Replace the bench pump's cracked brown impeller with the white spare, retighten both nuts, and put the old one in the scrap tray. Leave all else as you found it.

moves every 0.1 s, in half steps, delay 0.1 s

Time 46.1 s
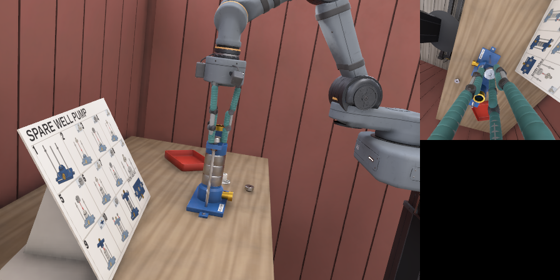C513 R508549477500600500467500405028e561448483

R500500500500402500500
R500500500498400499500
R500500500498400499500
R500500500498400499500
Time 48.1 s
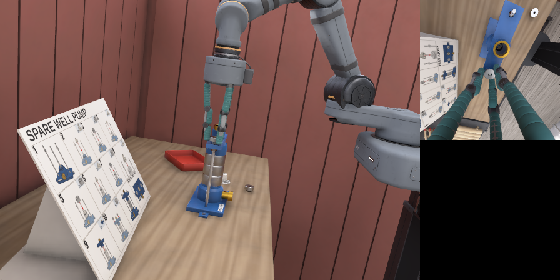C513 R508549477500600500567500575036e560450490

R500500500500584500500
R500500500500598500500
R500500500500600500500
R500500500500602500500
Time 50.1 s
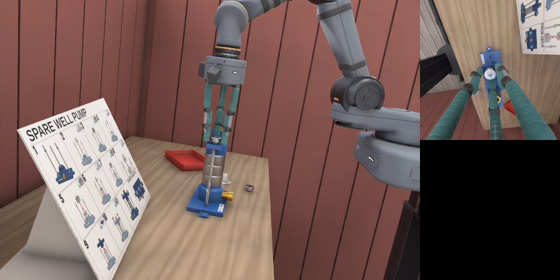C513 R508549477500600500403500477036e561448480

R500500500502602501500
R500500500502600501500
R498500499500596500487
R498500499500562500500
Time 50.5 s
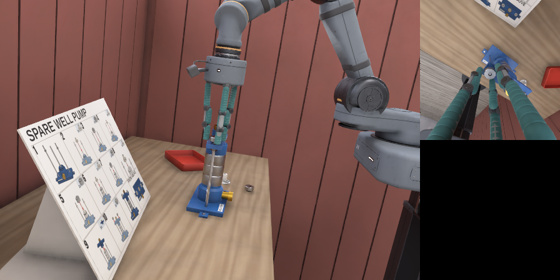C513 R508549477500600500414500551036e561448478

R500500500501516498500
R502500501500462500500
R500500500500418500500
R500500500500400500500
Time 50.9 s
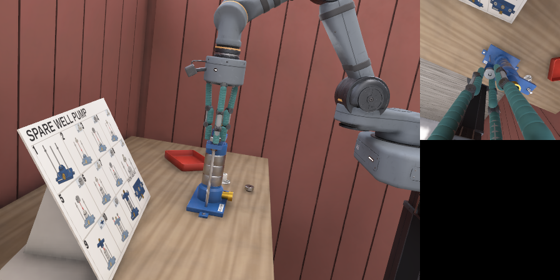C513 R508549477500600500402500522028e561448478

R500500500500396500500
R500500500500398500500
R500500500500398500500
R500500500500396500500
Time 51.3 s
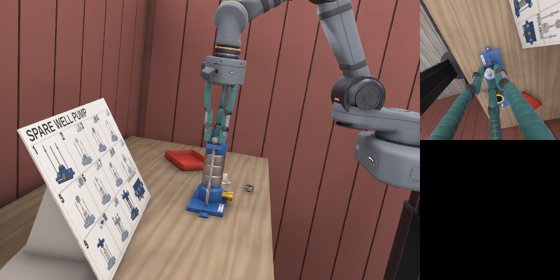C513 R508549477500600500411500455028e561448481

R500500500500398500500
R500500500500398500500
R500500500498398499500
R500500500498398499500
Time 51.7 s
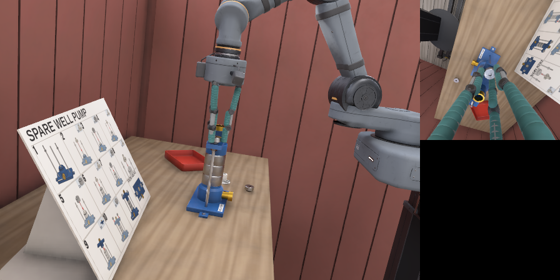C513 R508549477500600500469500405028e561448483

R500500500500398500500
R500500500500398500500
R500500500500398500500
R500500500500398500500
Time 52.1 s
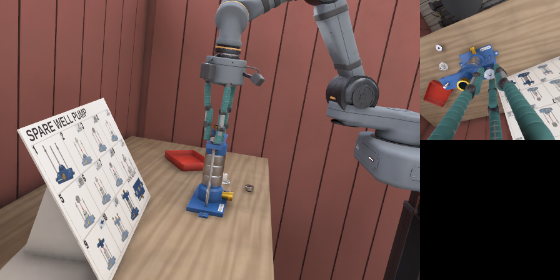C513 R508548477500600500545500411028e561448486

R500500500500398500500
R500500500500398500500
R500500500500398500500
R500500500500398500500
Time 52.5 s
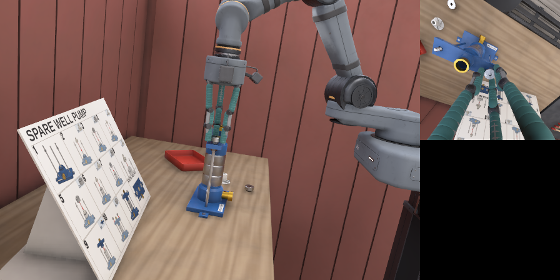C513 R508548477500600500595500469028e561449488

R500500500500396500500
R500500500500396500500
R500500500500398500500
R500500500500398500500
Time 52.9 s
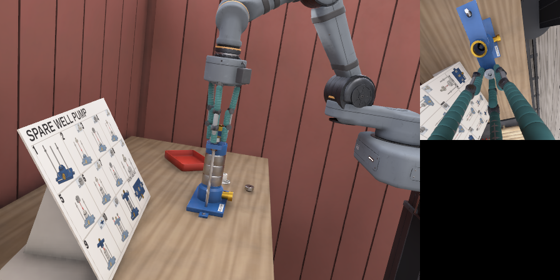C513 R508548477500600500584500554028e561449490

R500500500500404500500
R500500500500442500500
R500500500500480500500
hold
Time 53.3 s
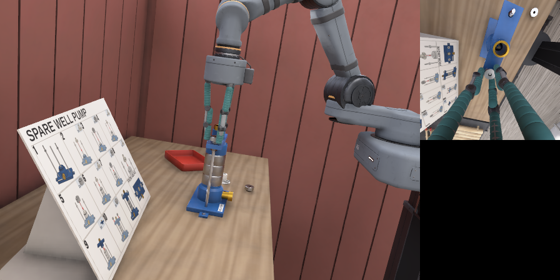C513 R508548477500600500560500580028e560450491

hold
R500500500500504500510
R500500500500514500508
R500500500500548500500
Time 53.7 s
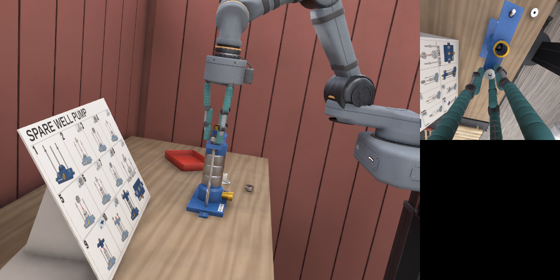C513 R508548477500600500563500578035e560450491

R500500500500582500500
R500500500500598500500
R500500500500602500500
R500500500500602500500
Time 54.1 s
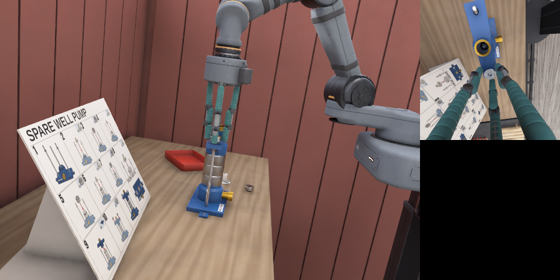C513 R508548478500600500598500519036e561449489

R500500500500600500500
R500500500500600500500
R500500500500602500500
R500500500500600500500
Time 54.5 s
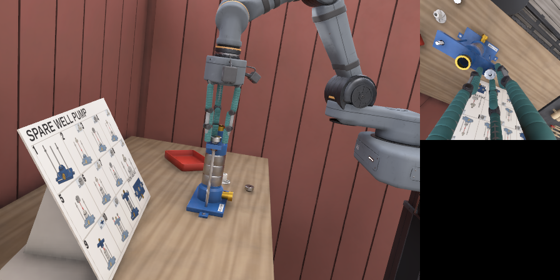C513 R508548477500600500583500445036e561448488

R500500500500602500500
R500500500500600500500
R500500500500602500500
R500500500500600500500
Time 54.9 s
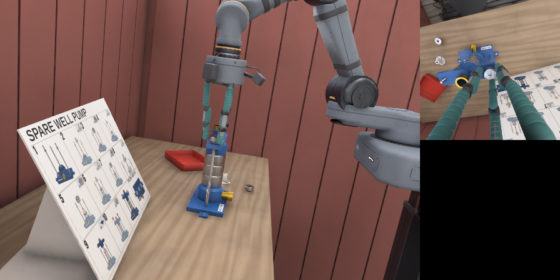C513 R508548477500600500521500402036e561448486

R500500500500600500500
R500498500500602500500
R500498500500602500500
R500500500501602498500
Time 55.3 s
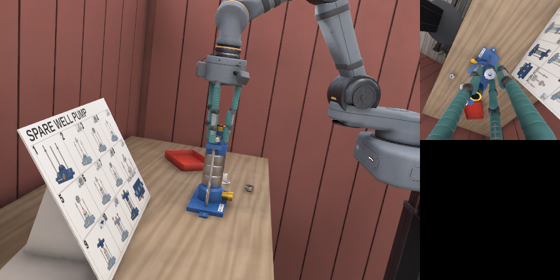C513 R508548477500600500446499416036e561448483

R500500500501600498500
R500500500502600501500
R500500500502600501500
R500500500500602500500
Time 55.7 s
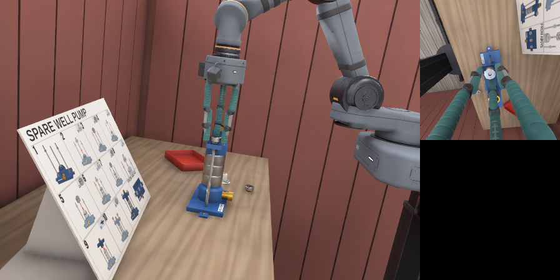C513 R509548478500600500403500477036e561448481

R498500499500602500500
R500500500502600501500
R500500500502596501487
R501500498500562500500
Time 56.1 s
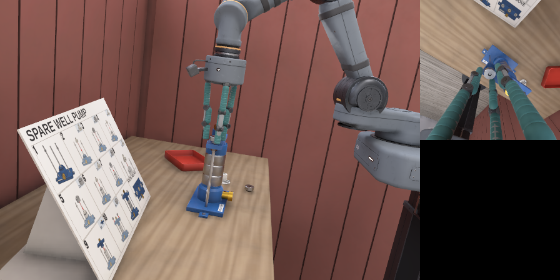C513 R508548477500600500414500551036e562448478

R500500500500518500500
R499500502500462500500
R500500500500418500500
R500500500500400500500
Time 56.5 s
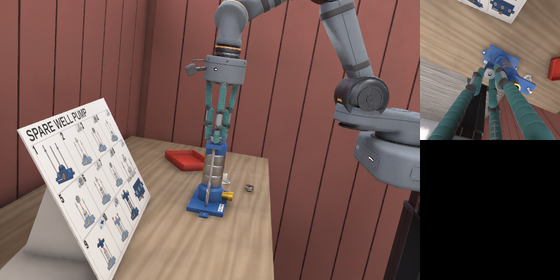C513 R508548477500600500405500532028e561448479

R500500500500396500494
R500500500500396500500
R500500500500396500500
R500500500500398500500
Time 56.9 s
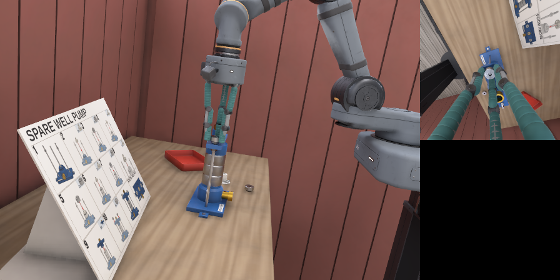C513 R508548477500600500411500455028e561448481

R500500500500398500500
R500500500500396500500
R500500500500398500500
R500500500500398500500
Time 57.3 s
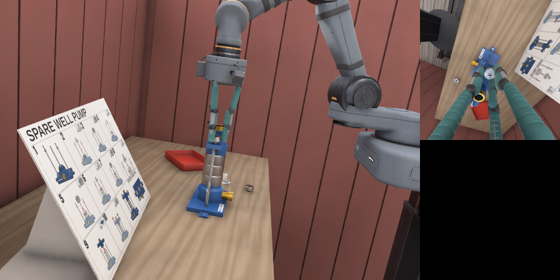C513 R508548477500600500469500405028e561448484

R500500500500398500500
R500500500500398500500
R500500500500398500500
R500500500500398500500
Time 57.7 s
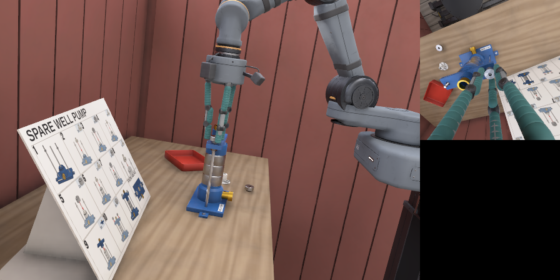C513 R508548477500600500545500411028e561448486

R500500500500398500500
R500500500500398500500
R500500500500396500500
R500500500500398500500
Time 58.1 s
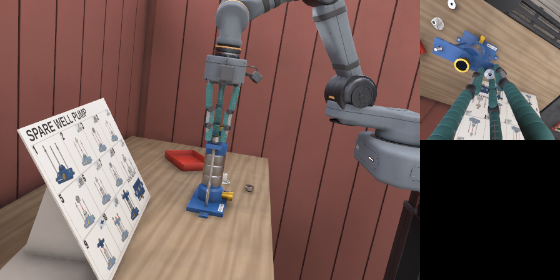C513 R508548477500600500598500479028e561449488

R500500500500398500500
R500500500500398500500
R500500500500398500500
R500500500500398500500
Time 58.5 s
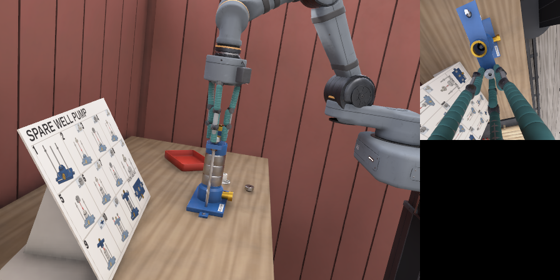C513 R508548477500600500589500545028e561449490

R500500500500406500500
R500500500500440500500
hold
hold
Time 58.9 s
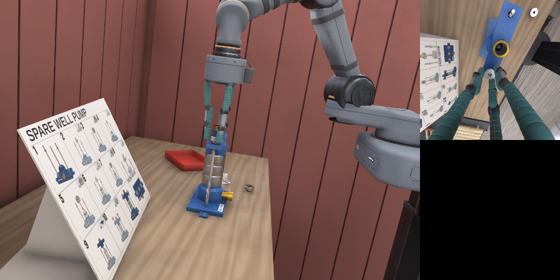C513 R508548477500600500560500580028e561450491

hold
R500500500500502500510
R500500500500512500508
R500500500500548500500
R500500500500584500500
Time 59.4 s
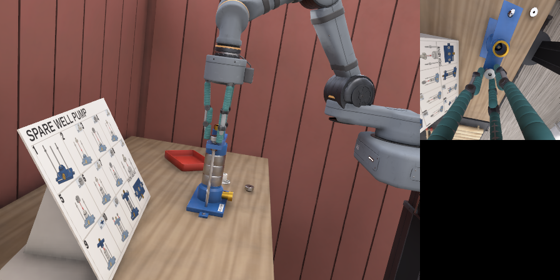C513 R508548478500600500567500574035e561450491

R500502500501598498500
R500502500501600498500
R500500500500602500500
R502500501500602500500
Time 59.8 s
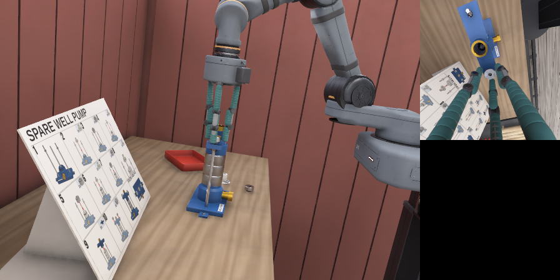C513 R508548477500600500600500510036e560449489

R502498501500602500500
R500500500500600500500
R498500499502602501500
R498500499502602501500
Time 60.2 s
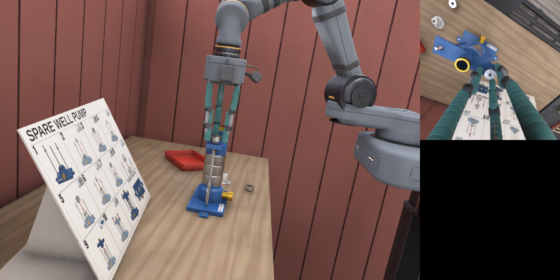C513 R509548478500600499578500437036e561448487

R500500500500602500500
R500500500500600500500
R500500500500600500500
R500500500500602500500
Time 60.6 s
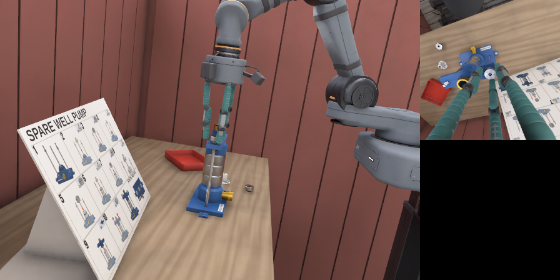C513 R508548477500600500512500401036e561448485

R500500500500602500500
R500500500500600500500
R500500500500600500500
R500500500502602501500
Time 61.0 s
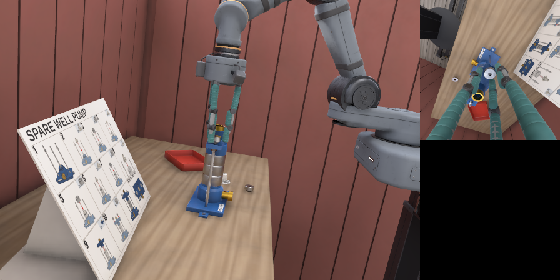C513 R508548478500600499438499421036e561448483

R500500500503602499500
R500500500500602500500
R500500500500600500500
R500498500500600500500
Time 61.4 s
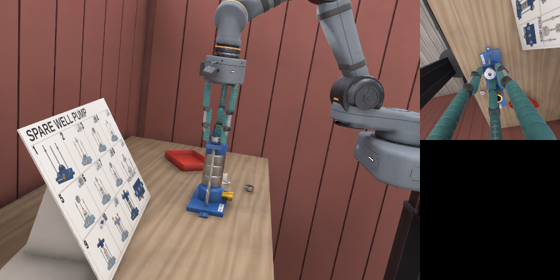C513 R508548478500600500401500488036e561448480

R500500500502600501500
R501500498502596501487
R501500498500562500500
R500500500500518500500
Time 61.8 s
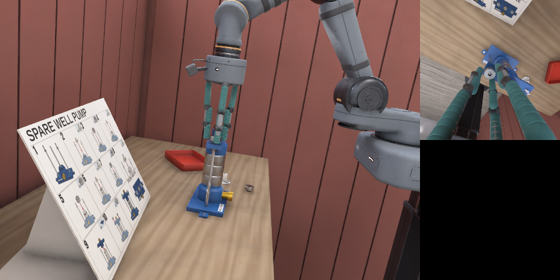C513 R508548477500600500417500555035e562448478

R499500502501462498500
R500500500500418500500
R500500500500400500500
R500500500500398500500
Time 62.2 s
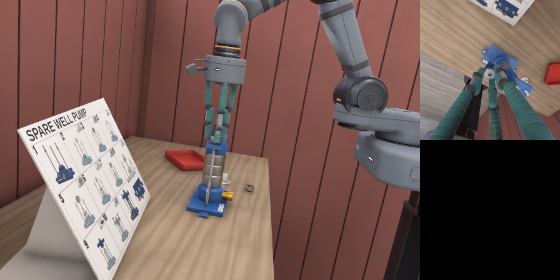C513 R508548477500600500402500521028e561448479

R500500500500398500500
R500500500500396500500
R500500500498396499500
R500500500500398500500
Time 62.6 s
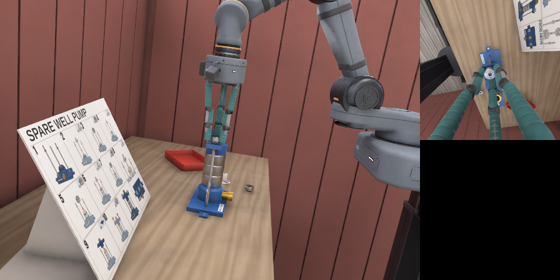C513 R508548477500600500416500446028e561448482

R500500500500398500500
R500500500498398499500
R500500500500398500500
R500500500500396500500
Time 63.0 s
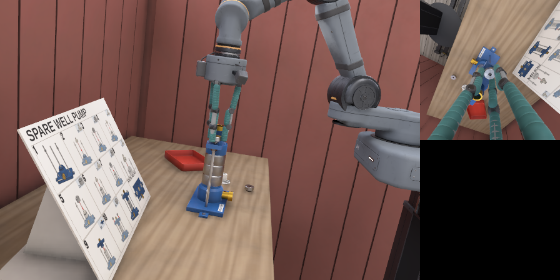C513 R508548477500600500478500402028e561448485

R500500500500398500500
R500500500500398500500
R500500500500398500500
R500500500500396500500
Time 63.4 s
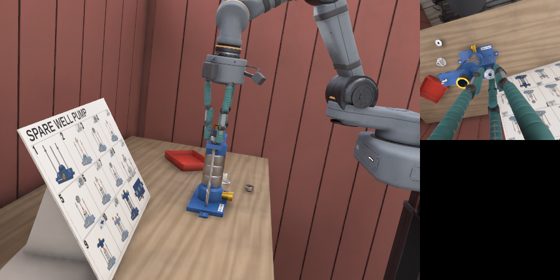C513 R508548477500600500553500415028e561448487

R500500500500396500500
R500500500500398500500
R500500500500398500500
R500500500500398500500
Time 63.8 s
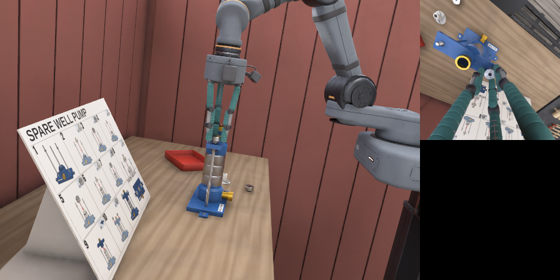C513 R508548477500600500598500479028e561449489

R500500500500398500500
R500500500500398500500
R500500500500398500500
R500500500500404500500
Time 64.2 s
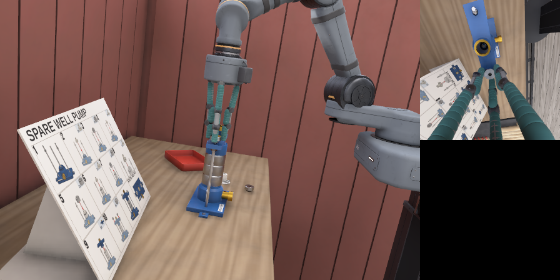C513 R508548477500600500585500553028e561450491

R500500500500440500500
hold
hold
hold
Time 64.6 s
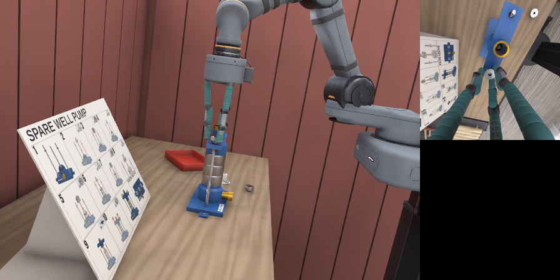C513 R508548477500600500560500580028e561450491

R500500500500502500510
R500500500500512500508
R500500500500550500500
R500500500500588500500
R500500500500606500500
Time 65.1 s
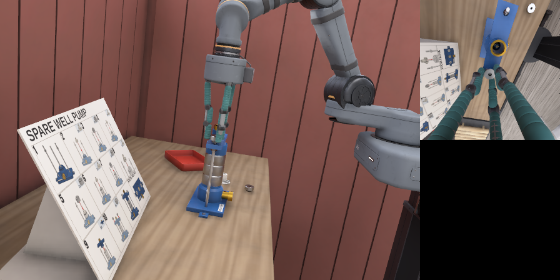C513 R508548477500600500579500562031e561449490

R500500500501608498500
R500500500501610498500
R500500500500610500500
R500500500500608500500
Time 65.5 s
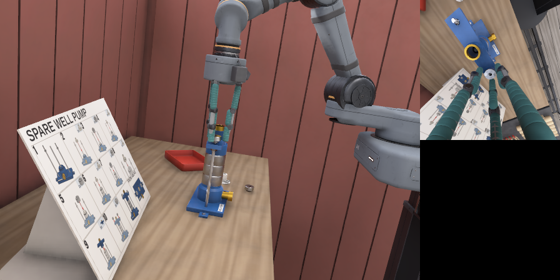C513 R508548477500600500599500483036e561449489

R500500500500606500500
R500500500500608500500
R500500500502610501500
R500500500502608501500
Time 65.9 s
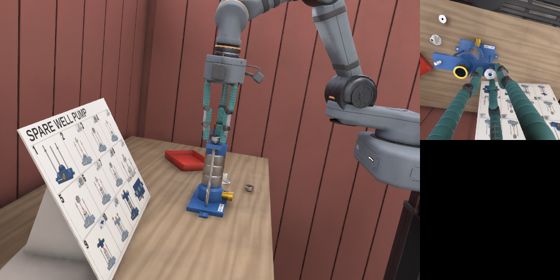C513 R508548477500600499555500416036e561448487

R500500500500608500500
R500500500500608500500
R500500500500606500500
R500500500500608500500
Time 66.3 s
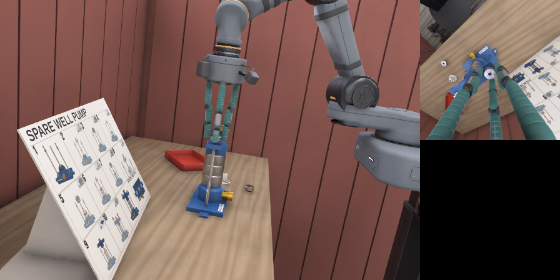C513 R508548478500600500466500406036e561448484

R500500500500608500500
R500500500500608500500
R500500500500606500500
R500500500503608499500
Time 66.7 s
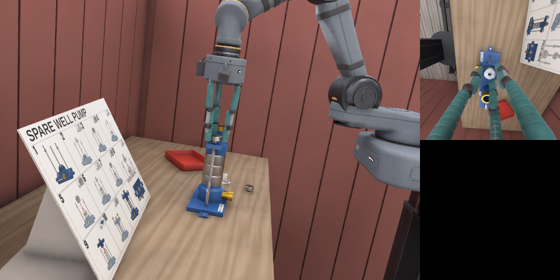C513 R508548478500600499412500452036e561448482

R500500500503602499487
R500500500500564500500
R500500500500520500500
R500500500500464500500
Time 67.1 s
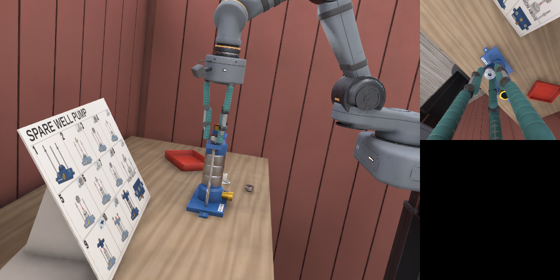C513 R508548477500600500400500510029e561448480

R500500500500420500500
R500500500500402500500
R500500500500400500500
R500500500499400502500
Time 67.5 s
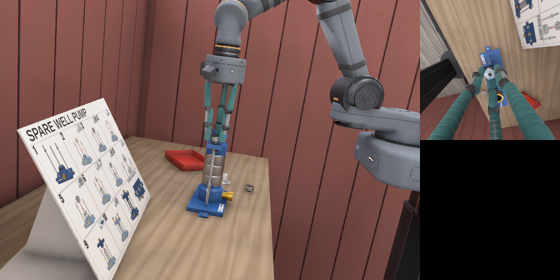C513 R508548477500600500416500445028e561448482

R500500500499400502500
R500500500500400500500
R500500500500402500500
R500500500500400500500
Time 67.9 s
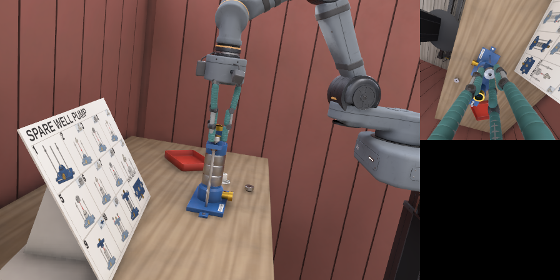C513 R508548477500600500468500405028e561448485

R500500500500400500500
R500500500500402500500
R500500500500402500500
R500500500500400500500
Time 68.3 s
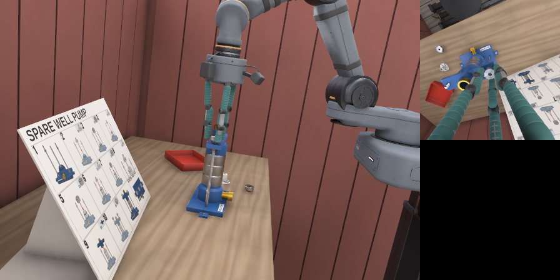C513 R508548477500600500542500409028e561448487

R500500500500400500500
R500500500500400500500
R500500500500400500500
R500500500500400500500
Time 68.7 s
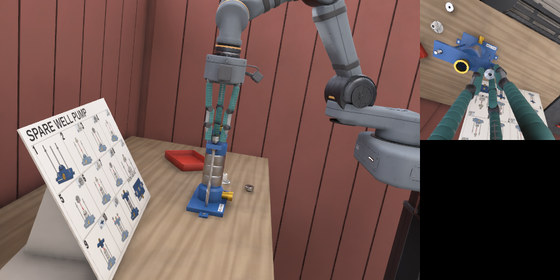C513 R508548477500600500593500464028e561449489

R500500500500400500500
R500498500500400500500
R500498500500400500500
R500496500500400500500
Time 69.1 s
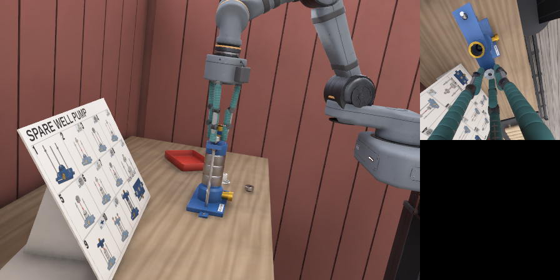C513 R508548477500600500592500538028e561449490

R500496500500408500500
R500496500500444500500
R500496500500480500500
hold
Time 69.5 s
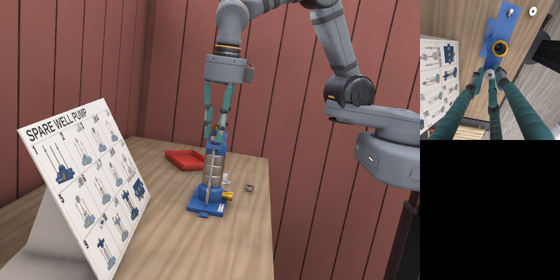C513 R508548477500600500560500580028e561450491

hold
R500498500500504500510
R500500500500514500508
R500500500500550500500
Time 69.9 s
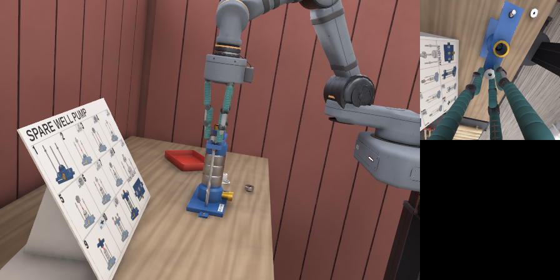C513 R508548477500600500562500579031e561450491

R502502501500588500500
R500502500500604500500
R500500500501608498500
R500500500501608498500
